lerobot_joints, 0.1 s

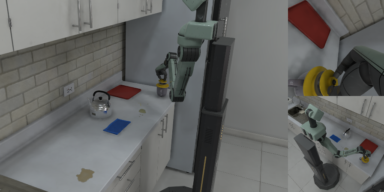R joints 61 23 110 12 -93 -45, 403 -511 1058, -11 -33 -94, 95 -31 0, 11, tips 20 35 149, 21 76 150, 8 54 76, -13 51 67. Torso joints 721. Base. Camera -308 1632 1832, 35 -85 -39, -92 -39 4
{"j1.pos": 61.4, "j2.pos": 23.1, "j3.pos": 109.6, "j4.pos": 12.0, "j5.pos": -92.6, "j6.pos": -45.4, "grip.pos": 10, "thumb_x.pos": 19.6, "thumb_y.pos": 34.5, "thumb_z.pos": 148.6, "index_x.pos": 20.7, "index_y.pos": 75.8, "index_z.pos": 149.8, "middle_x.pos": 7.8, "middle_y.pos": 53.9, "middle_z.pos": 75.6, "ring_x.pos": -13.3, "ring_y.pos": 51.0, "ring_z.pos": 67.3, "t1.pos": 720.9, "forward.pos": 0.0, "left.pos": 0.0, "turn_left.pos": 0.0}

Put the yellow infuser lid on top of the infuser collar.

{"j1.pos": 61.5, "j2.pos": 22.1, "j3.pos": 109.0, "j4.pos": 12.0, "j5.pos": -91.0, "j6.pos": -45.8, "grip.pos": 0, "thumb_x.pos": 21.3, "thumb_y.pos": 48.8, "thumb_z.pos": 144.4, "index_x.pos": 22.7, "index_y.pos": 62.9, "index_z.pos": 145.9, "middle_x.pos": 7.8, "middle_y.pos": 54.0, "middle_z.pos": 75.6, "ring_x.pos": -13.3, "ring_y.pos": 50.6, "ring_z.pos": 67.9, "t1.pos": 721.0, "forward.pos": 0.0, "left.pos": 0.0, "turn_left.pos": 0.0}
